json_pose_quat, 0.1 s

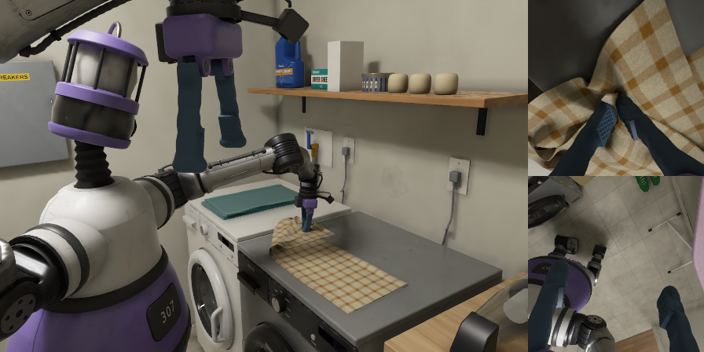R 409 -262 508, 0 0 -100, 0 -100 0, 100. L 349 692 16, -6 -4 -100, 45 -89 1, 2. Camera 563 -624 582, -26 93 -26, 97 26 -3
{"right": {"position": [0.409, -0.262, 0.508], "rotation": [0.001, -1.000, 0.000, 0.000], "gripper": 0.100}, "left": {"position": [0.349, 0.692, 0.016], "rotation": [0.012, 0.972, 0.234, -0.034], "gripper": 0.002}}

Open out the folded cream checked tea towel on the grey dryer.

{"right": {"position": [0.410, -0.260, 0.508], "rotation": [0.000, -1.000, 0.000, 0.000]}, "left": {"position": [0.333, 0.691, 0.050], "rotation": [0.012, 0.972, 0.234, -0.036], "gripper": 0.004}}
